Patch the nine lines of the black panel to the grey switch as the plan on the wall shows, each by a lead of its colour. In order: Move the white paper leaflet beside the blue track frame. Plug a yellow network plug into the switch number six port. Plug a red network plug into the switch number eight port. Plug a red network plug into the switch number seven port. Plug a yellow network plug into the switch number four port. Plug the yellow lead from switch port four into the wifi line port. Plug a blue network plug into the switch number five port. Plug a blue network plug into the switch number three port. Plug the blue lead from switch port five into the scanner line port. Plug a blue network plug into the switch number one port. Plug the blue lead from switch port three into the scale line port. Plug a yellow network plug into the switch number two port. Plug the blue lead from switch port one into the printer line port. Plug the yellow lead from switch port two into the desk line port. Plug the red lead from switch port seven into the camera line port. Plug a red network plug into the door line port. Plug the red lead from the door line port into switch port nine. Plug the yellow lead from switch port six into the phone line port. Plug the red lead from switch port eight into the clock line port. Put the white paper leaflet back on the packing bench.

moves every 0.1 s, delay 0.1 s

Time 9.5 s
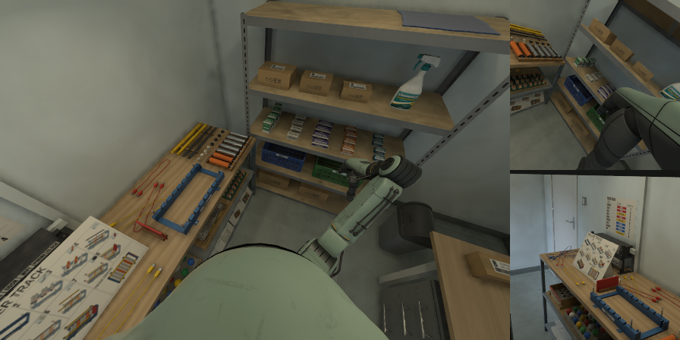C551 R590650353500600500505500600081t520487647i520621650m508552589r486549580e543649281 E502551

R499500500 B500500545
B500500549
R499500501 B500500553
B500500557
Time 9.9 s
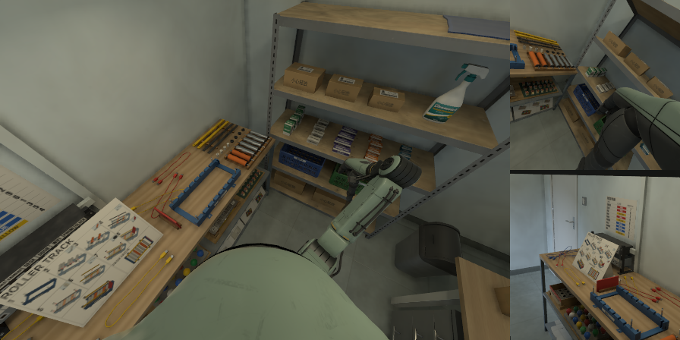C551 R590650353500600500505500600081t520487647i520621650m508552589r486549580e543649281 E502551

B500500560
B500500563
B500500565
B500500567
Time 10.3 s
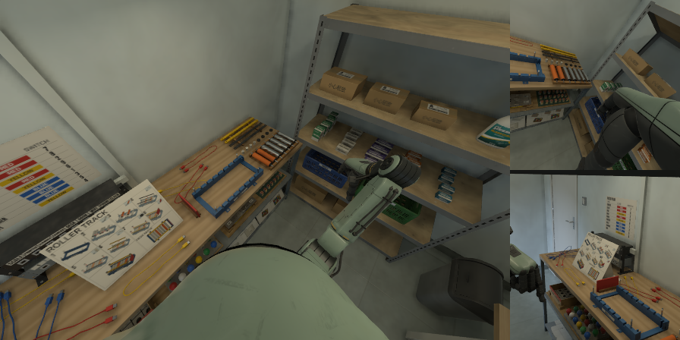C551 R590650353500600500505500600081t520487647i520621650m508552589r486549580e543649281 E502551

B500500568
R499500500 B500500569
B500500569
B500500569
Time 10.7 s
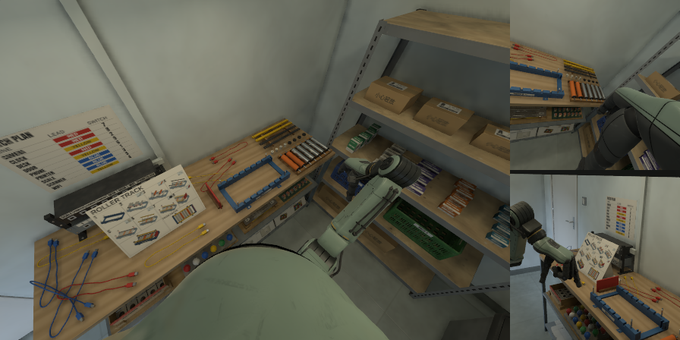C551 R590650353500600500505500600081t520487647i520621650m508552589r486549580e543649281 E502551

B500500568
B500500567
B500500565
B500500563
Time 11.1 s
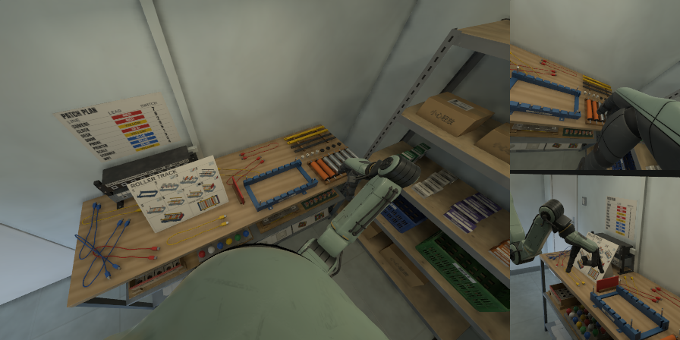C551 R590650353500600500505500600081t520487647i520621650m508552589r486549580e543649281 E502551

B500500560
B500500557
B500500553
B500500550
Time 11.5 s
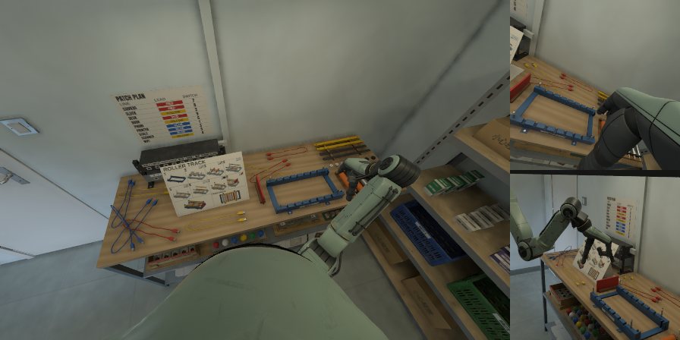C551 R590650353500600500505500600081t520487647i520621650m508552589r486549580e543649281 E502551

B500500545
R501500500 B500500541
B500500536
B500500531
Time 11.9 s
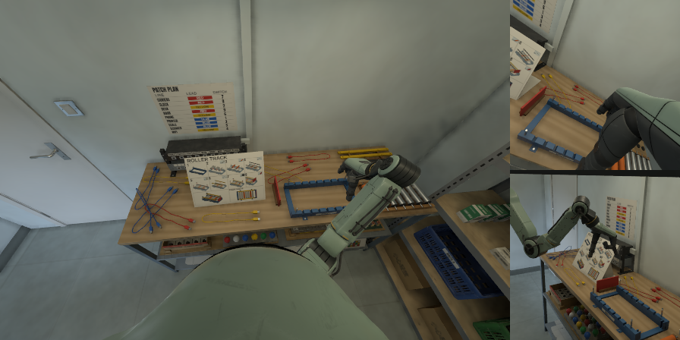C551 R590650353500600500505500600081t520487647i520621650m508552589r486549580e543649281 E502551

R500499499 B500500525
B500500520
R501500499 B500500515
B500500509
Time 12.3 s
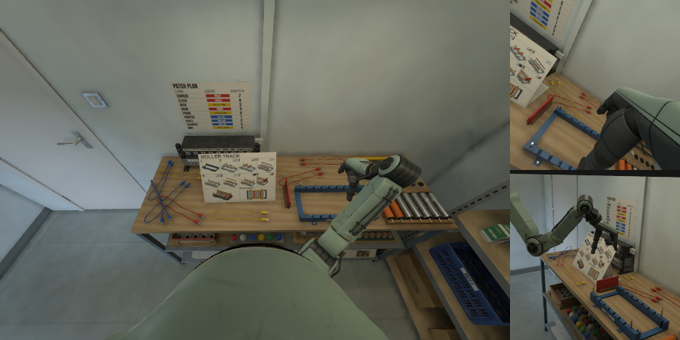C551 R590650353500600500505500600081t520487647i520621650m508552589r486549580e543649281 E502551

hold
hold
R499500501i500501500
R492500510499500501500t500503501i500497500
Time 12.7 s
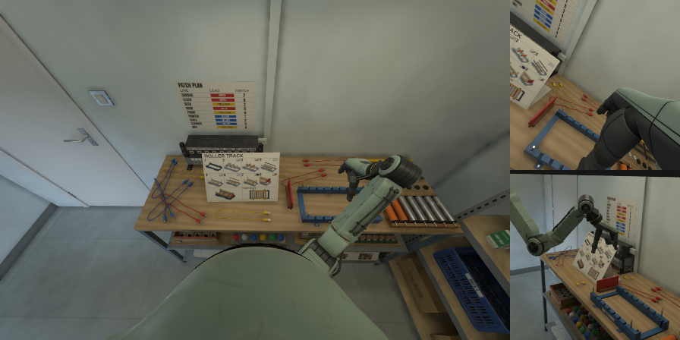C551 R590650353500600500505500600081t520487647i520621650m508552589r486549580e543649281 E502551

R483501521498500503500t500507501i500493500
R474501531497500505500t500510501i500491500
R468502538496500505500t500511500i500491500
R466502540496500505500t500510500i500491500
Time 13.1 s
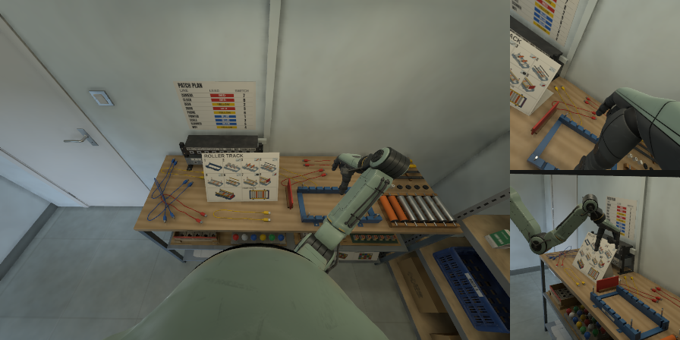C551 R583651361495600497505503600070t520494649i520613650m508552589r486549580e542647286 E502551

R466502539496500506500t500510500i500490500
R466501539496500506500t500510500i500489500
R465501540496500505500t500511500i500489500
R465500540497500505500t500511500i500489500
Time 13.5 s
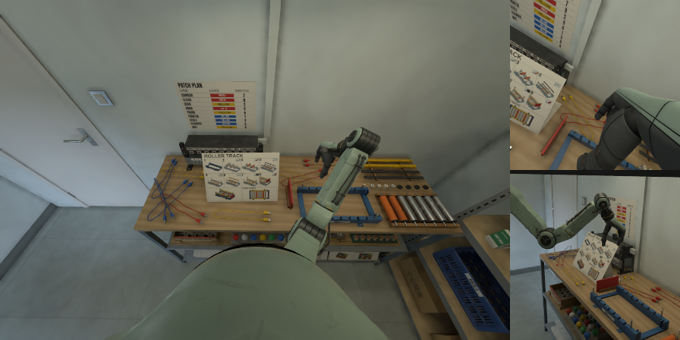C551 R568652379487599490504511599050t520507649i520600650m508552589r486549580e538642298 E502551

R466499540498501505500t500510500i500490500
R466499539498501505500t500510500i500495500
R465500538498501505500t500499500i500499500
R464500537497501505500t500509499i501488498m500500499r500500498
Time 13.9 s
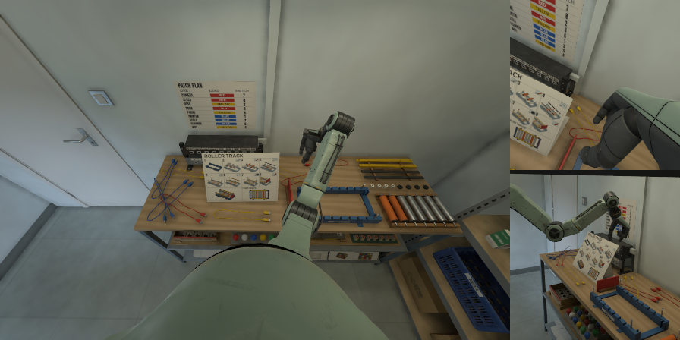C551 R552652396479597484504517599031t520520649i520588650m508552589r486549580e533635309 E502551

R463500536497501505500t499500500i500498500m500500501r500500499
R462502534497501505500t500503500m500500501r500500501
R460504532496501505500t500507499i500496499m500500499r500500501
R458506529496501505500t500502500i499501500m500501500
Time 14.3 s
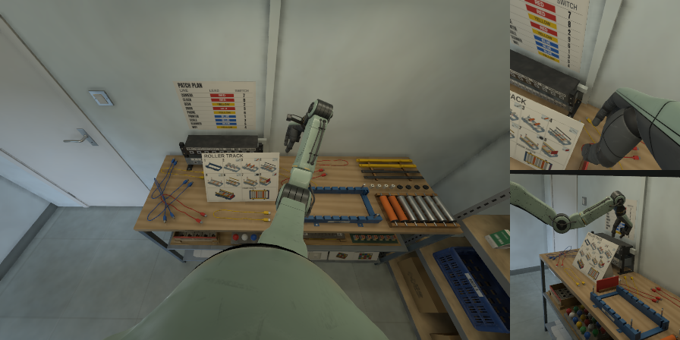C551 R535652412471593478503523597026t519523649i520585650m508552590r486549579e527625320 E502551

R457508526495502504500m500500501
R455510522493502505500m500500501
R453511518493501506500t500499500
R453512512492501506500
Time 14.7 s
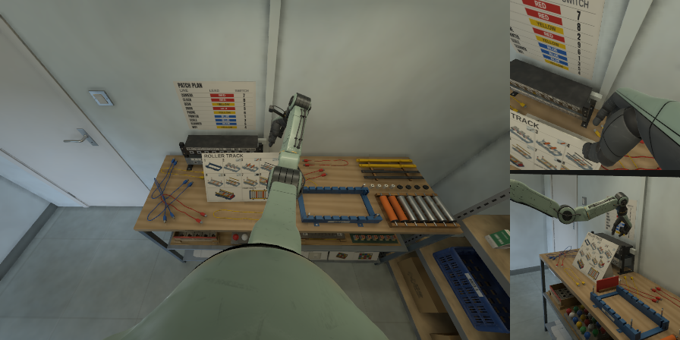C551 R516655423464588470502533594024t519526649i520586650m508553590r486549580e520614330 E502551

R454512506491502506500
R457513500492502506500
R461515495493501505500
R472515492496501503500
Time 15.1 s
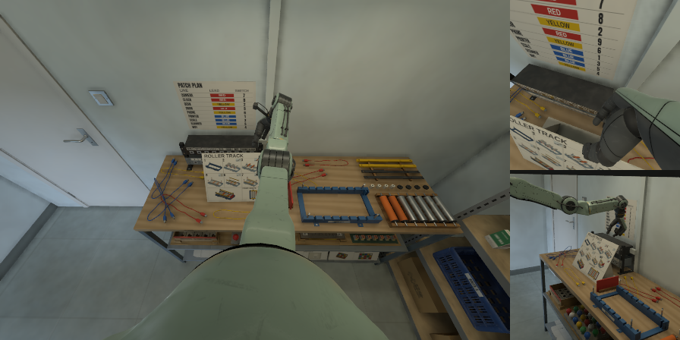C551 R495661426455579459500546589025t519526648i520586650m508553590r486549580e512603337 E502551

R483513492498501502500
R492509494
hold
hold
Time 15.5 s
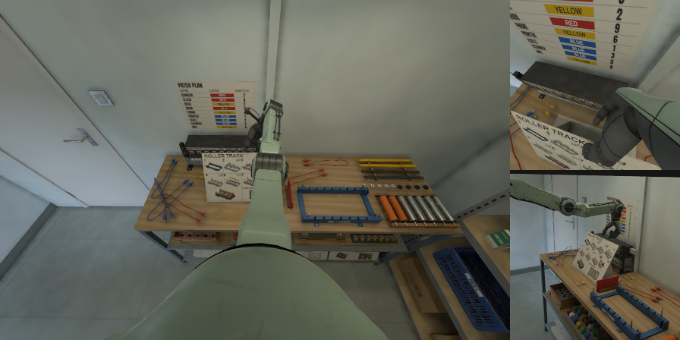C551 R486666423453576456499550586025t519526648i520586650m508553590r486549580e508607336 E502551

hold
R495508494
R489516489
R487519487
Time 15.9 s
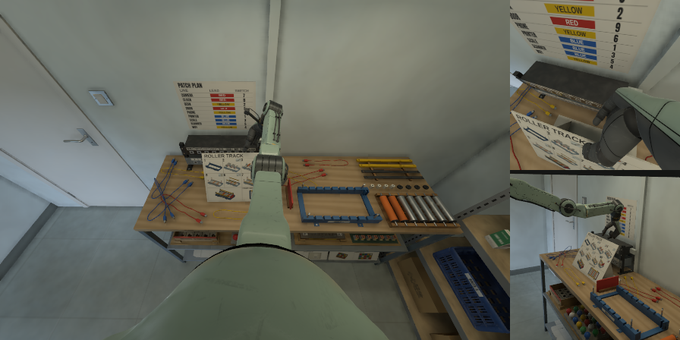C551 R485667422452576456499550587025t519526648i520586650m508553590r486549580e507610334 E502551

R489515489
R491513491
R493511493
R496506496
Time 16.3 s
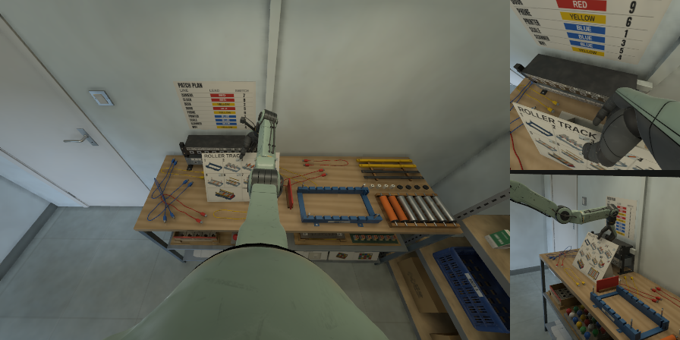C551 R480674417452576456500550587025t519526648i520586650m508553590r486549580e505619330 E502551

R498504497
Rr500500502
Rt500502500i500499500
Rt500505500i500495500
hold
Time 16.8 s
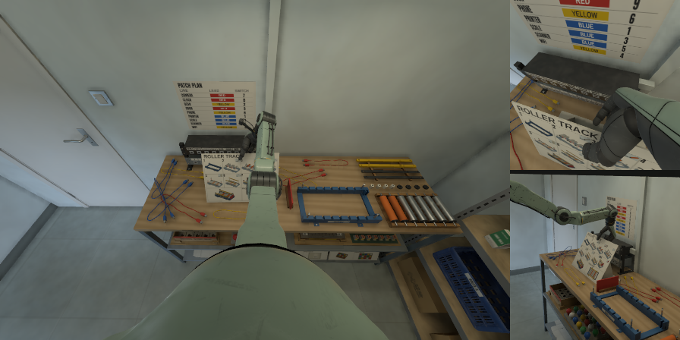C551 R479675417453577456500550587024t519526648i520586650m508553590r487548578e504620329 E502551

Rt500504500i501495500
Rt500504500i501495500
Ri501495500
Rt500504500i500495500
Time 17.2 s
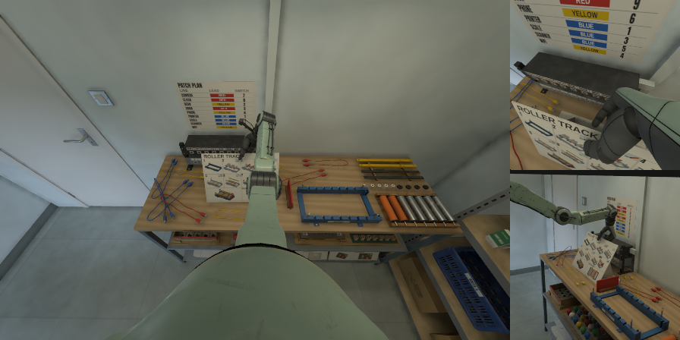C551 R479675417453577456499550587015t519532649i521580650m508552590r487548578e504620329 E502551

Rt500504500i500495500
Rt500504500i500495500
Rt500504500i501495500
Rt500504500i501495500
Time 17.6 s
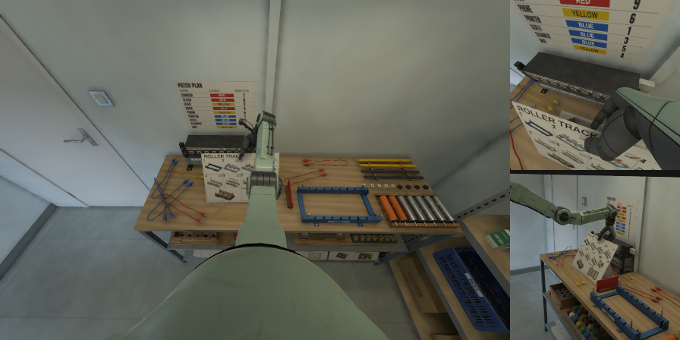C551 R479675417453576456499550587007t520536649i521573650m508552590r487548578e504620329 E502551

Rt500504500i501495500
Rt499504500i500495500
Rt499504500i500495500
Rt500499500i501495500
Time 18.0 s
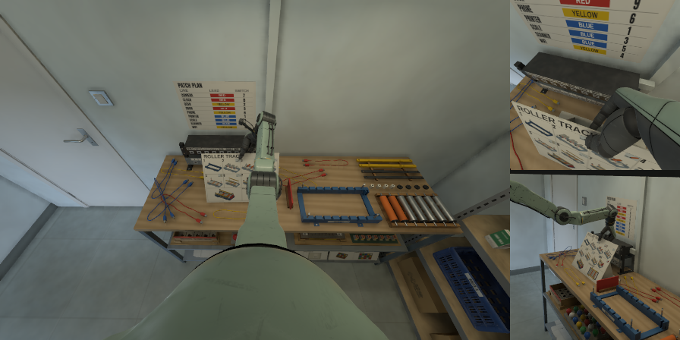C551 R479675417453576456499550587000t520541649i522567650m508552590r487548578e504620329 E502551

Rt501506498i501495498m500500499r500500501
Rt501514495i502488494m500500496r500500498
Rt502523492i503482491r500500497
Rt503525491i504482491m500500496r500500497
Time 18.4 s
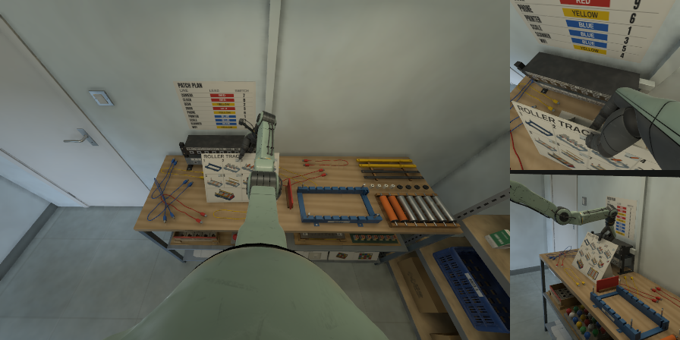C551 R479675417453576456499550587000t520542648i523560648m508553588r487549577e504620329 E502551

Rt503524491i503483492m500500496r500500497
Rm500500496r500500497
Rm500500496r500501497
Ri502482491m500500496r500501497
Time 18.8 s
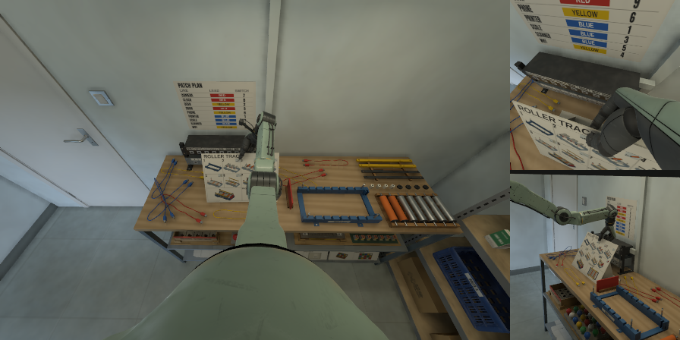C551 R479675416453576456499550587000t520544648i525560648m508553583r487549573e504621329 E502551

R499502499
R499499494502499500500m500500497r500501497
R500496488505499500500
R501493483507500500500t503522492m500501498r500501498
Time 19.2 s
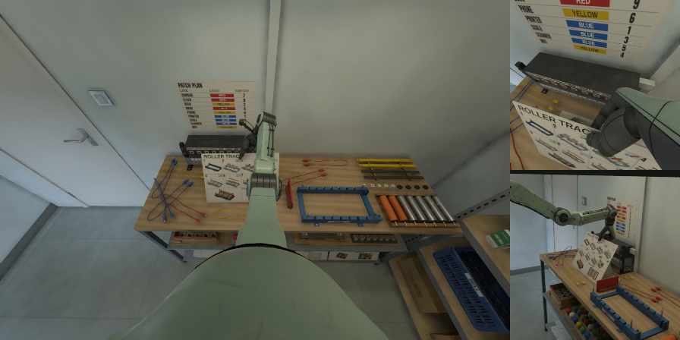C551 R479675415453577457499549587000t520544648i523560648m508553578r487550570e504623327 E502551

R501491480508500501500
R501491479508500501500
R501490477508500501500
R500489474509499501500
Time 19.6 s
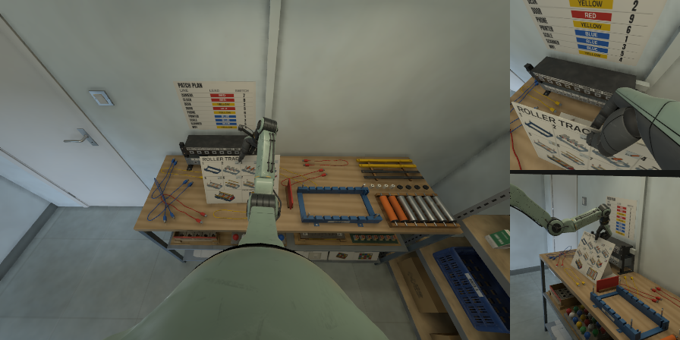C551 R479672408452581467500538593000t520545648i523561648m508554577r487551568e504637316 E502551

R500484475509499500500
R501473480507499500500
R501461487505499501500
R502452494502500501500
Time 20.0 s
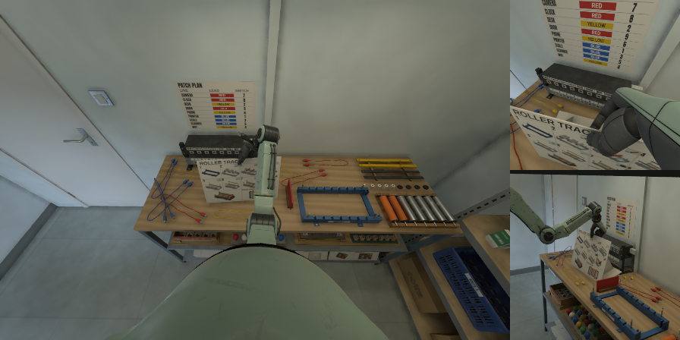C551 R479664398453585478499525597000t519545648i523561648m508554577r487551568e503647304 E502551

R508450500
R520457504499502500500
R532468506499504500500
R544477505500505501500
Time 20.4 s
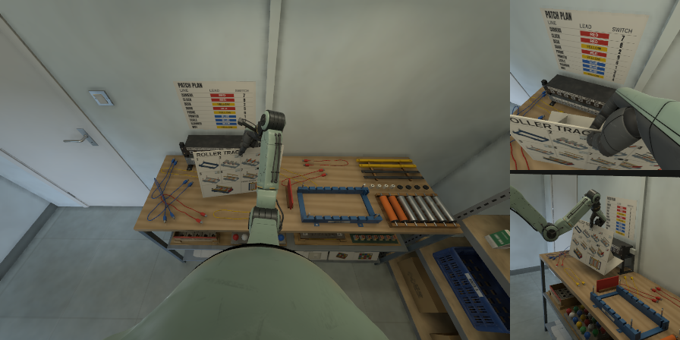C551 R483645397452586480501523597000t518545648i523561648m508554577r487551568e506642309 E502551

R552485504500505500500
R555491502500505500500
R554494500500504500500
R554496497500503500500
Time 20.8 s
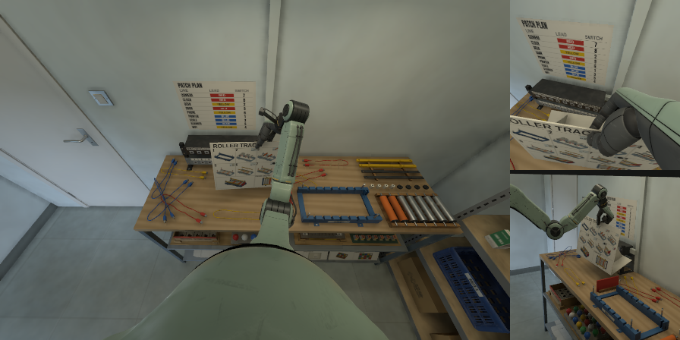C551 R504638399450585484509523597000t518545648i523561648m508554577r487551567e516638313 E502551

R554496495500503500500
R554497494500504500500
R554498493500504500500
R554499492500504499500
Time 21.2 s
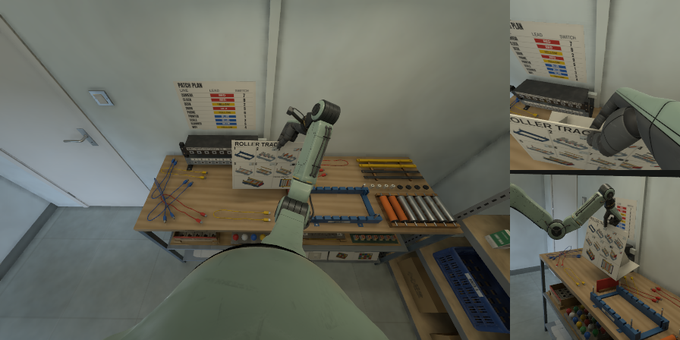C551 R528637397449585486513523596000t518545648i523561648m508554577r487551567e529634312 E502551

R553499491500504499500
R553499490500505500500
R554498490500507500500
R554499489500509499500
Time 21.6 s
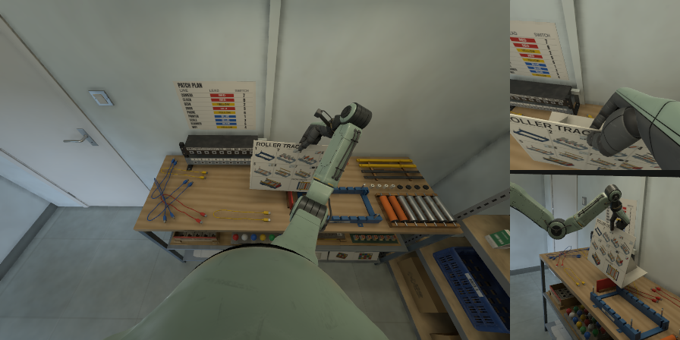C551 R552637393448585490520524595000t518545648i523561648m508554577r487551567e541630309 E502551

R553499489500510499500
R553499489500512500500
R553499489501514500500
R552499489501516499500
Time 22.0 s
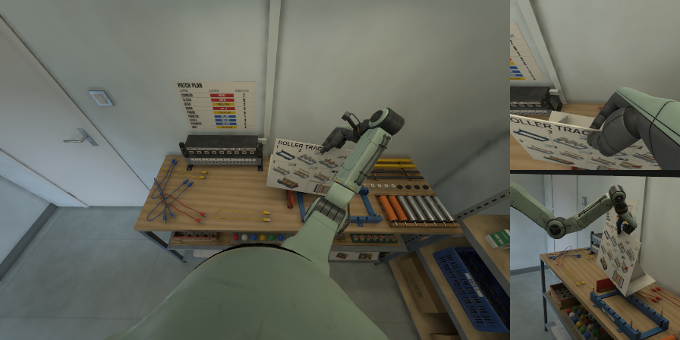C551 R576637389447585497534524591000t518545648i523561648m508554577r487551567e551627305 E502551

R551499489500518499500
R547499489500519499500t506521491m500500499r500501500
R543499489500519499500
R539500490500519499500
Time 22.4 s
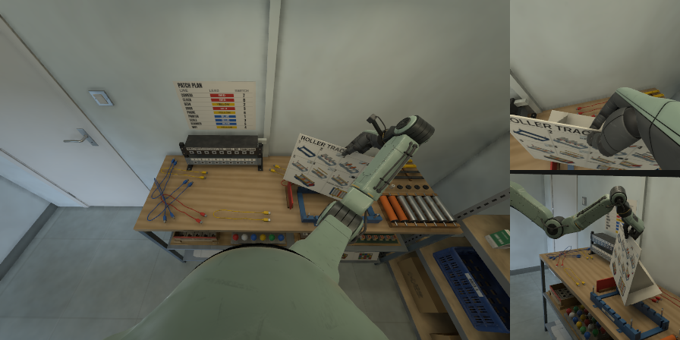C551 R599637384449585511557523579000t519545648i523561648m508554576r487551567e559624300 E502551

R535500490500519500500
R531501490500519500500
R527503489500519499500
R522505487500519499500
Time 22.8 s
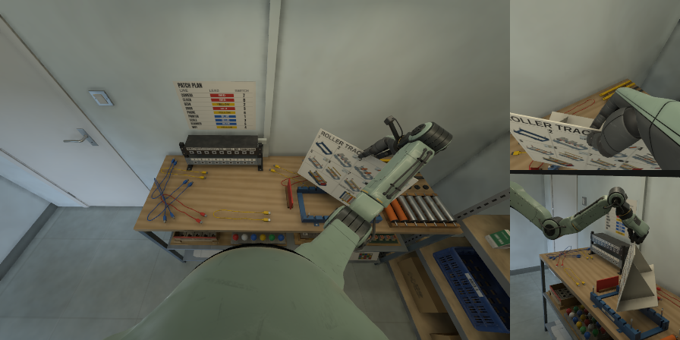C551 R615637380454585525577524560000t519545647i523561648m508554576r486552567e562624296 E502551

R516505486500519499500
R511507485500519500500
R506509484500519500500
R500512482500519500500
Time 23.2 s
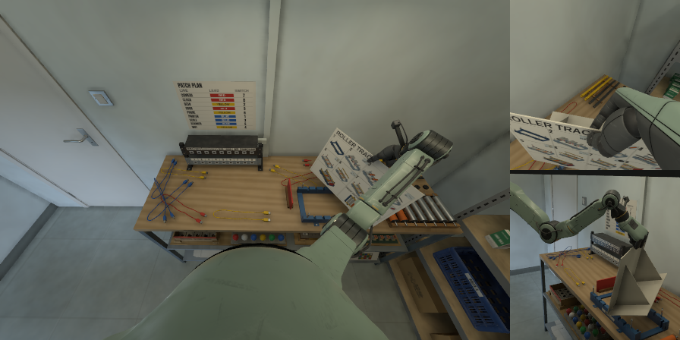C551 R624640375464585538591523535000t519545647i523561648m508554576r486552567e560630292 E502551

R495514481500518500500
R492516481499517500500
R491518483499514500500
R493522488500509500500
